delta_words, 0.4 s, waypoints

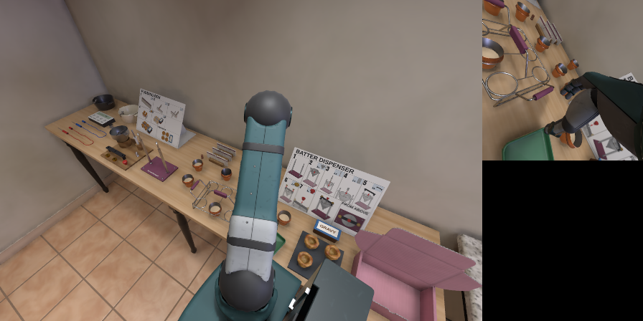R 67 803 498, 8 100 0, 8 -1 100, 71, tips 15 4 125, 21 90 126, 4 90 126. Base. Head -52 45. Camera 935, 0 71 71, 100 0 0

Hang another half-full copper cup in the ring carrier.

R right 143 down 26 away 7 tipaway 1 cw 26 tipleft 5 open 1t500500500i500500500m500500500 E500500
